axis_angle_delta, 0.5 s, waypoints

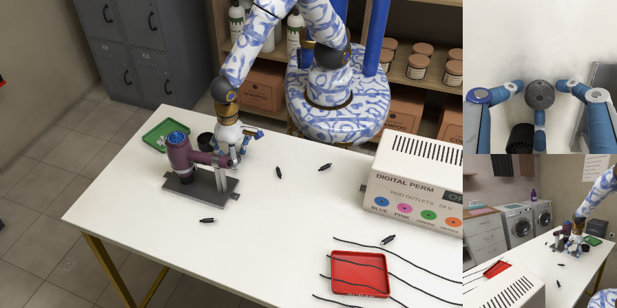R 325 -302 16, -1 0 -100, 65 -76 -1, 55, tips 0 -36 146, 31 18 146, -31 18 146. Base. Camera 1210 -165 935, -69 -11 -71, -7 99 -9

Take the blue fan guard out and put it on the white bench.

position: 0.3 -0.3 6.5; gripper: 5.6; thumb: 0.0 0.0 0.0; index: 0.0 0.0 0.0; middle: 0.0 0.0 0.0
base: 0.0 0.0 0.0
